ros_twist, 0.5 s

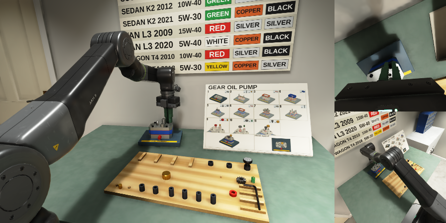R 798 -78 95, 0 0 -100, -31 -95 0, 9. Base. Camera -95 -308 410, 93 25 -28, 24 -97 -5

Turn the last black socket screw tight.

twist: {linear: {x: -0.005, y: -0.008, z: 0.000}, angular: {x: 0.00, y: 0.00, z: -1.32}}
gripper: {position: 0.000}
cmd_vel: {linear: {x: 0.000, y: 0.000}, angular: {z: 0.000}}
